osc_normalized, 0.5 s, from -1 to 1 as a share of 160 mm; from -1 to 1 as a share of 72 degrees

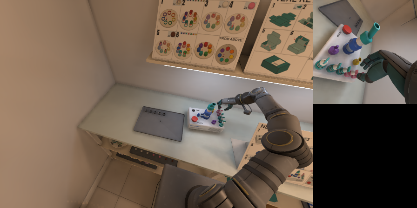R 603 -96 146, 15 -7 -99, 29 96 -3, 21, tips 13 23 104, 20 56 106, 5 55 106. Base. Head 17 49. Camera 15 181 735, 63 19 -75, 29 -96 0

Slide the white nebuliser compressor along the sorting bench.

[-0.494, -0.035, -0.006, -0.071, -0.115, -0.050, -0.62, 0.000, -0.149, -0.002, 0.000, 0.153, -0.004, 0.000, 0.156, -0.005, 0.000, 0.000, 0.000, 0.000, 0.000]
